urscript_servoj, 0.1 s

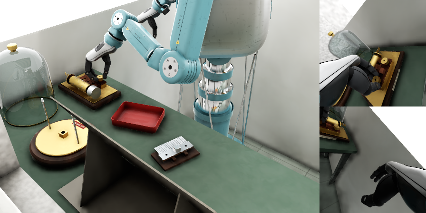R joints -2 13 -43 134 -22 -91 39, 322 -89 95, 0 0 -100, 100 0 0, 55, tips 15 12 124, 21 82 126, 4 82 125. L joints 9 26 -31 122 -10 -93 64, 411 229 69, 0 -1 -100, -86 -50 0, 15, tips 14 -30 124, 26 -60 126, 6 -60 124. Torso joints 310. Base. Camera -24 1139 617, 19 -80 -57, -98 -22 -1
servoj([-0.0376, 0.2203, -0.7457, 2.3403, -0.3883, -1.5868, 0.6783]) # right
rq_move(110) # right
set_thumb([0.015, 0.012, 0.124]) # right
set_index([0.021, 0.082, 0.126]) # right
set_middle([0.004, 0.082, 0.125]) # right
servoj([0.1553, 0.4520, -0.5330, 2.1258, -0.1784, -1.6240, 1.1243]) # left
rq_move(216) # left
set_thumb([0.014, -0.030, 0.124]) # left
set_index([0.026, -0.060, 0.126]) # left
set_middle([0.006, -0.060, 0.124]) # left
set_torso([0.310])
set_base([0.000, 0.000, 0.0000])

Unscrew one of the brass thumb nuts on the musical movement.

rq_move(108) # right
set_thumb([0.015, 0.011, 0.124]) # right
set_index([0.021, 0.083, 0.126]) # right
servoj([0.1863, 0.3213, -0.5285, 2.0624, -0.3237, -1.7852, 1.2479]) # left
rq_move(254) # left
set_thumb([0.022, -0.061, 0.111]) # left
set_index([0.021, -0.042, 0.119]) # left
set_middle([0.006, -0.047, 0.119]) # left
